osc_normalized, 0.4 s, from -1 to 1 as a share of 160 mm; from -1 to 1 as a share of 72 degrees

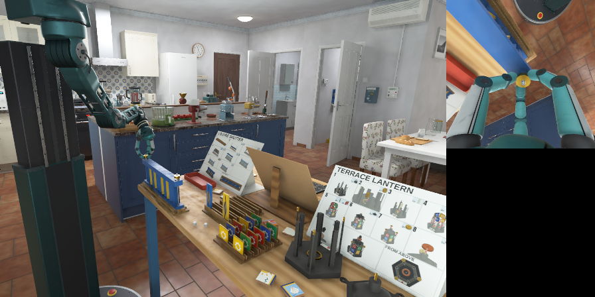R -21 452 176, 1 0 -100, -100 6 -1, 20, tips 0 -16 152, 20 12 154, -13 8 151. Base. Camera 1009 -607 589, -45 86 -25, 88 47 2

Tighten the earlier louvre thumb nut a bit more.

[0.000, -0.002, 0.001, -0.004, 0.006, 0.484, 0.70, 0.000, -0.041, 0.017, 0.066, 0.036, 0.029, -0.051, 0.023, 0.023, 0.000, 0.000, 0.000]
